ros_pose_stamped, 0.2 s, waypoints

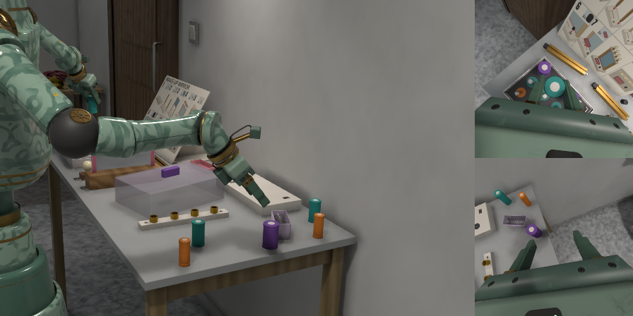R 625 -312 177, 62 6 -79, 11 -99 1, 73. L 252 715 203, 39 42 -82, 75 -66 2, 33. Base. Camera 282 -1509 634, 23 93 -28, 97 -23 3
right_pose: {position: {x: 0.6248, y: -0.3119, z: 0.1773}, orientation: {x: -0.943, y: -0.052, z: -0.327, w: 0.014}}
right_gripper: {position: 0.0732}
left_pose: {position: {x: 0.2523, y: 0.7151, z: 0.2030}, orientation: {x: -0.868, y: -0.398, z: -0.276, w: 0.115}}
left_gripper: {position: 0.0331}
base: {forward: 0.0000, left: 0.0000, turn_left: 0.000}

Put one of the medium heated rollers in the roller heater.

right_pose: {position: {x: 0.6252, y: -0.3121, z: 0.1769}, orientation: {x: -0.944, y: -0.051, z: -0.327, w: 0.015}}
left_pose: {position: {x: 0.2235, y: 0.7486, z: 0.1766}, orientation: {x: -0.848, y: -0.438, z: -0.267, w: 0.131}}
left_gripper: {position: 0.0253}
base: {forward: 0.0000, left: -0.0001, turn_left: 0.000}
